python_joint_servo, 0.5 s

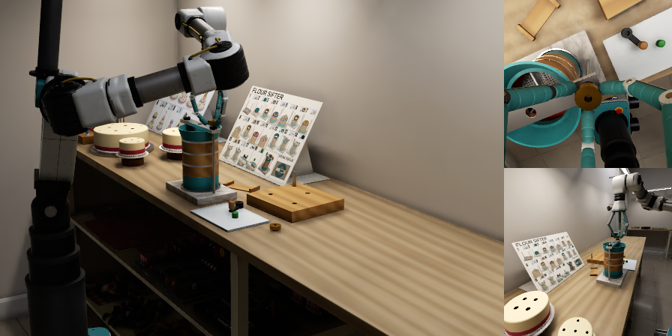R joints 112 15 -76 109 109 -102 -135, 479 80 248, 0 0 -100, -60 -80 0, 29, tips 0 -22 199, 18 11 200, -17 10 200. Torso joints 250. Base. Camera 4 -1943 674, 27 93 -26, 96 -28 0
arm.servo_j([1.952, 0.268, -1.331, 1.907, 1.906, -1.772, -2.363])
arm.gripper.move(0.029)
arm.move_thumb(0.000, -0.022, 0.199)
arm.move_index(0.018, 0.011, 0.200)
arm.move_middle(-0.017, 0.010, 0.200)
torso.move(0.250)
base.move(0.000, 0.000, 0.000)

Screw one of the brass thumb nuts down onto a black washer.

arm.servo_j([1.986, 0.273, -1.356, 1.903, 1.927, -1.745, -2.158])
arm.gripper.move(0.011)
arm.move_thumb(0.000, -0.013, 0.197)
arm.move_index(0.005, 0.003, 0.195)
arm.move_middle(-0.006, 0.003, 0.196)
torso.move(0.248)
